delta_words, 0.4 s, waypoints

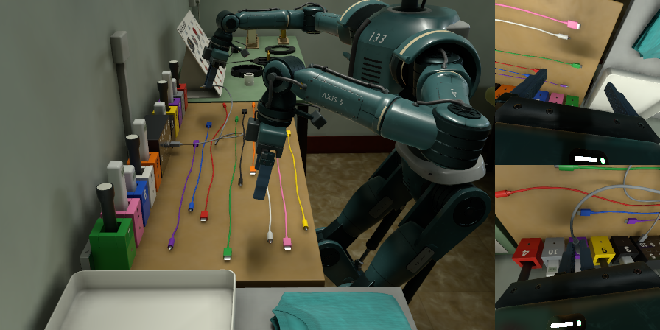R -138 500 1662, -33 94 -9, 25 0 -97, 11. L 16 458 894, -21 98 1, -4 0 -100, 110. Base. Camera 638, -1 43 90, 100 2 0

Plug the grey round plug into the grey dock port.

R left 43 down 70 away 51 cw 13 close 11 L right 0 B500500500
